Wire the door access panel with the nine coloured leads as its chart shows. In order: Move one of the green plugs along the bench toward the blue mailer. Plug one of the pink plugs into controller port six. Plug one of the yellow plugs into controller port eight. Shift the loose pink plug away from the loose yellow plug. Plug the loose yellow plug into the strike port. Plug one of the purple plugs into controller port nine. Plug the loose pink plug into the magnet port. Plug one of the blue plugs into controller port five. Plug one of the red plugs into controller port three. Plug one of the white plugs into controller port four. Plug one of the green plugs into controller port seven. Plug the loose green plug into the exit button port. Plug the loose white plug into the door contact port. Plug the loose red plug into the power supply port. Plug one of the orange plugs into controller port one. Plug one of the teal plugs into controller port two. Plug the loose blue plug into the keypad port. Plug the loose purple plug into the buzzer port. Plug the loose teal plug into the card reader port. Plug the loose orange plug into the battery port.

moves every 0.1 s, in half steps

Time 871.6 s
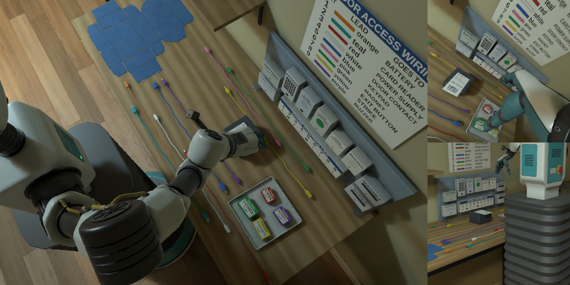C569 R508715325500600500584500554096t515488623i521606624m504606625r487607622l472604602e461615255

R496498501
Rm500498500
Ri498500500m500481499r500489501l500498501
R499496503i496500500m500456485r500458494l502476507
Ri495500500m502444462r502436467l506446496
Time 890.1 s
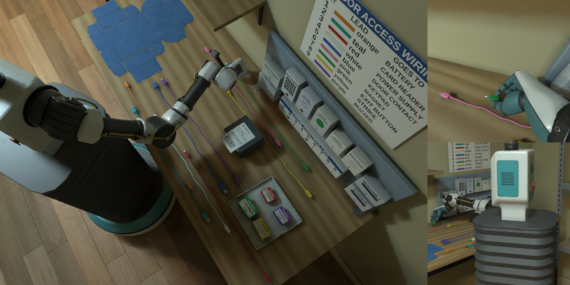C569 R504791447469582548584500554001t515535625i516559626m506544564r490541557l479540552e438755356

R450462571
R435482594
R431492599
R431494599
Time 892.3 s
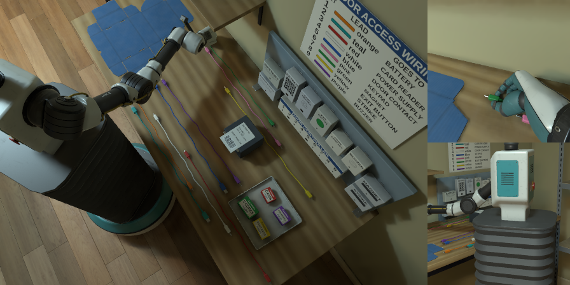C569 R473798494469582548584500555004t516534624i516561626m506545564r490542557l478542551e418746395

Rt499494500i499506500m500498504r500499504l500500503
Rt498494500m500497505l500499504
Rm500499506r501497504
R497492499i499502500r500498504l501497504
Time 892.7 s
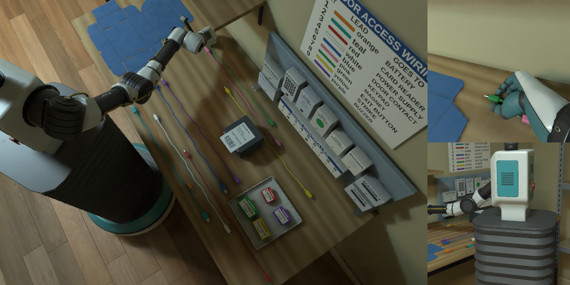C569 R473798494469582548584500554011t516528624i515566626m506542569r490541561l478541555e418746395

R497480499t498498500i499501499m500501504l501498503
R497466499t499500500i500499500r500500502l501499503
R497456499t500502500i500498500m500500502r500500502
R496462500m500500502l500500502
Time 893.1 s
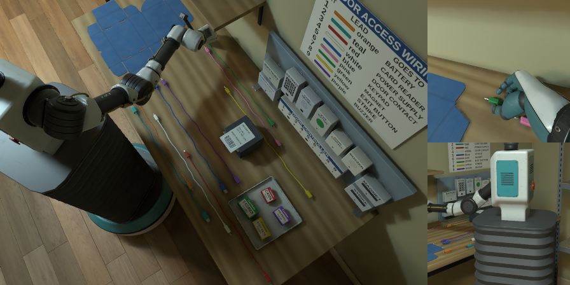C569 R473793494469582548584499554013t514527624i515566626m507543573r490540564l479539558e417747394

R496478500
Ri500499500r500501501
hold
hold
R503480492
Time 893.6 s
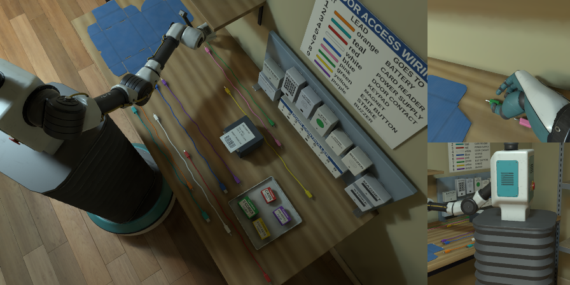C569 R472791494469582548584500554011t515528624i515565626m507543574r490540566l478539560e417747394

R510464481
R521454460495500498500
R531456441489500494500
R546466418483502489500
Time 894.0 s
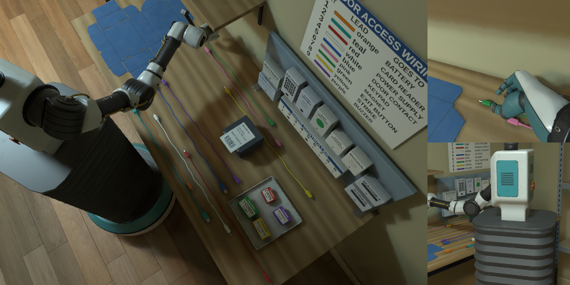C569 R477784487471584545584500554011t515528624i515565626m507543574r490540566l478539560e419750389

R555476404480502486500
R560488393475502486500
R561492391472502483500
R559496392469504482500
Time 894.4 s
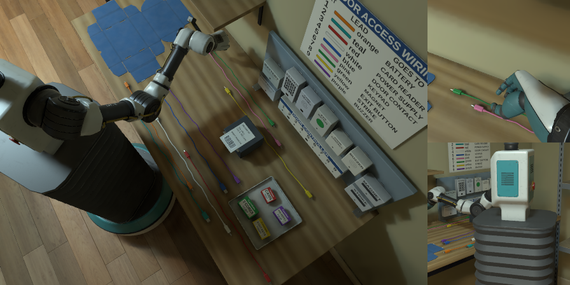C569 R489782466481593531585500553011t515528624i515565626m507543574r490540566l478539560e425754379

R558498394469504482500
R558500394468504483500
R560500393467504481500
R560500395464504480500
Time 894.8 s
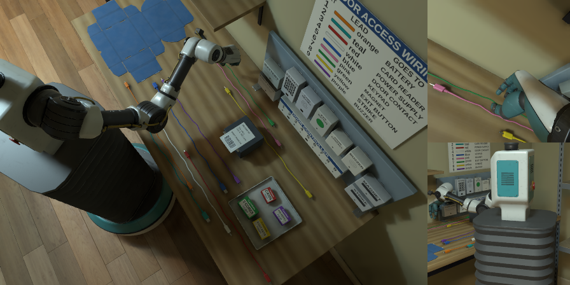C569 R502782444494599511586500550011t515528624i515565626m507543574r490540566l478539560e431756369

R560500395464504480500
R558500396465504481500
R558500394464504480500
R558500394462504480500
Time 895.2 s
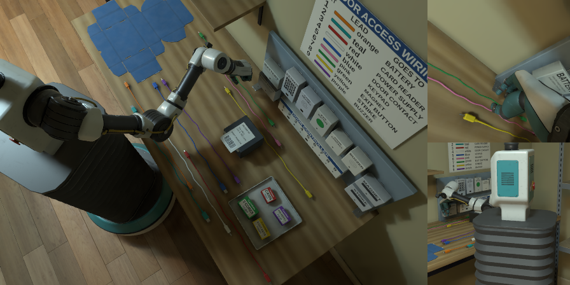C569 R516783421508599486588500548011t515528624i515565626m507543574r490540566l478539560e436755361

R558502394465504481500
R560502395466504483500
R560502395466504483500
R560502393468504483500
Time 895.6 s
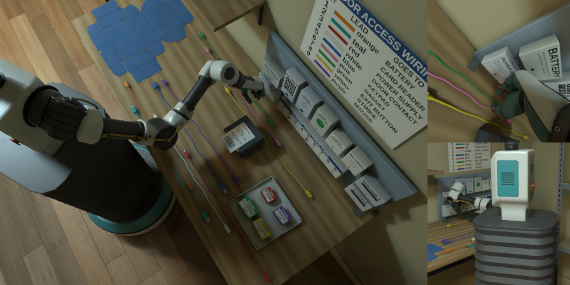C569 R529784399518591462589501545011t515528624i515565626m507543574r490540566l478539560e441754353

R559504392468504483500
R560502393471504486500
R558504396473504487500
R552506407479502489500
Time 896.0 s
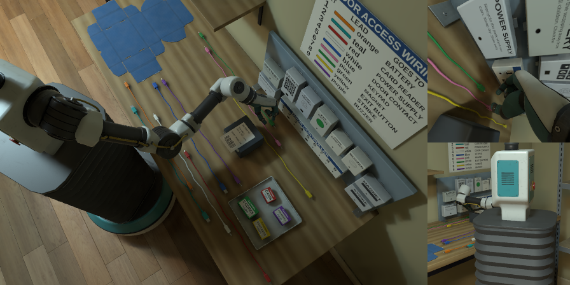C569 R542785377526579444590501543011t515528624i515565626m507543574r490540566l478539560e445751344

R543512421481502490500
R533516440486500492500
R521522460492500495500
R508522477
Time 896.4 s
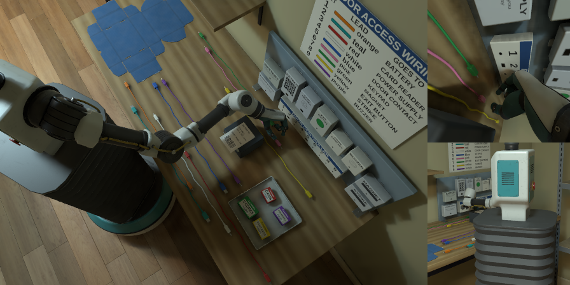C569 R550789364529571436591500542011t515528624i515565626m507543574r490540566l478539560e447750340

R501518491
R497508499
hold
hold
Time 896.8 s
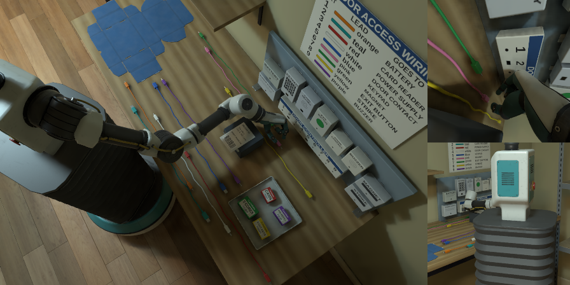C569 R551792362530571436591500542011t515528624i515565626m507543574r490540566l478539560e447750340

hold
R496504500500502500500
R496512500
R496518500500504500500
R495518498
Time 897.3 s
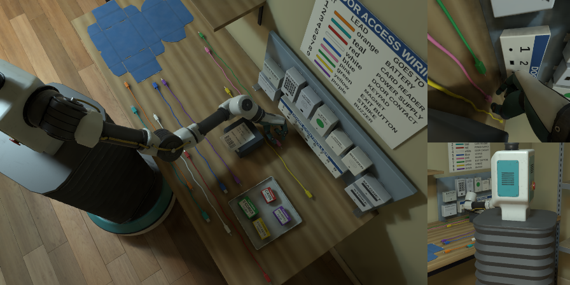C569 R550794362528571436591500541011t515528624i515565626m507543574r490540566l478539560e446750342

R496516500499502498500
R496514500
R497510499
R497506499
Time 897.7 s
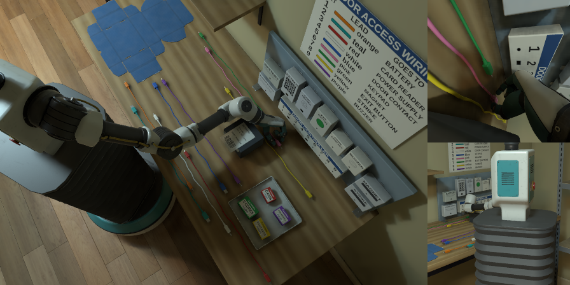C569 R550798362528571435592500540011t515528624i515565626m507543574r490540566l478539560e446751344

hold
hold
hold
Rt501505500i501494500
hold
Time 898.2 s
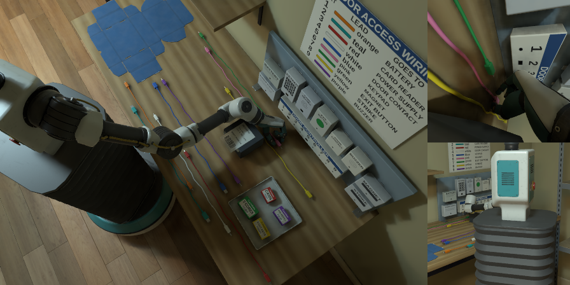C569 R550799362528571435592500540009t515529624i515564626m507543574r490540566l478539560e445751344

Rt500505500i500494500
Rt500505500i501494500
Ri501494500
Rt500505498i501493497m500500499l501500499
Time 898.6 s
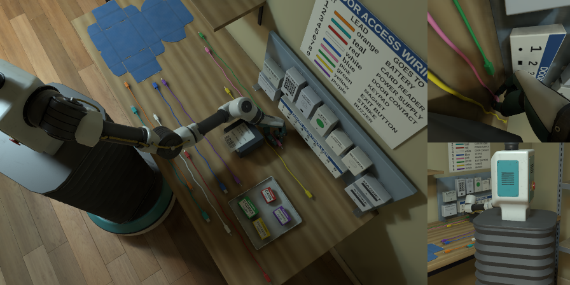C569 R550798362528571435592500540003t515533625i516559627m507543574r490540566l478539560e445751344

Rt501511496i502487495m500500497r500500497l501500497
Rt502517493i503483492
Rt501512496i502489496m500500497r500500497
Rt501507498i501494498m500500497r500500497l501501497
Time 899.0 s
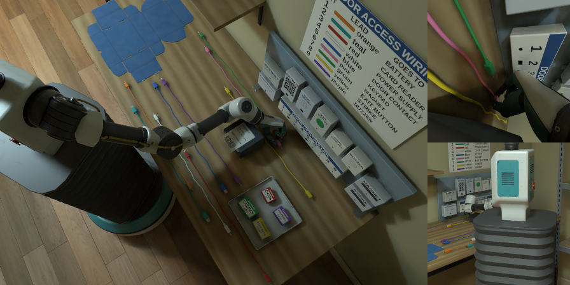C569 R550799362528571435592500540001t515534624i516557625m507543571r490540563l479539557e445751344

Rm500500497
Rm500500497r500500497
Rm500500497r500500497l500500498
Rt500505499i501495498r500500498
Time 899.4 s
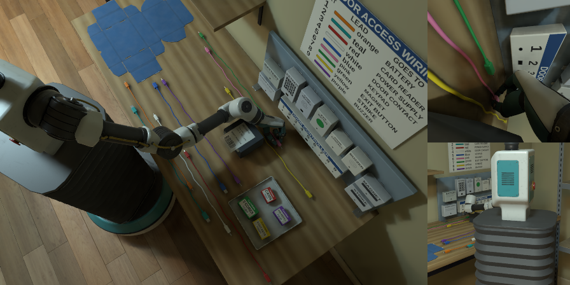C569 R550799362528571435592500540002t515534624i516558625m507544567r490540559l479540554e445751344

Rt500502500i500498500m500500501r500500501l501500500
Rt500499500i500501500l500500501
Rt500497500i499503500
Rt500496500i500504500l500500501
